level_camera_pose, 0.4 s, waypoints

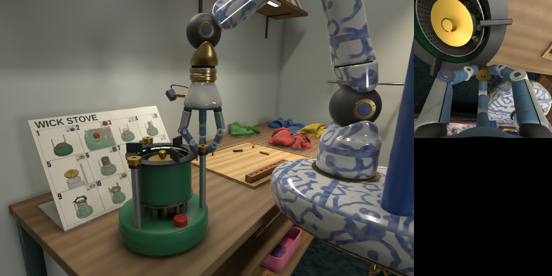R -9 171 584, -1 100 0, 86 1 51, 23, tips 0 -19 146, 16 10 146, -17 10 146. Base. Camera 394, 0 25 97, 100 -1 0
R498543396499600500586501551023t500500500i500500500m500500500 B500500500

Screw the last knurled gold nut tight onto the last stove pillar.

R498543396499600500513501599029t500497500i503501500m499501500
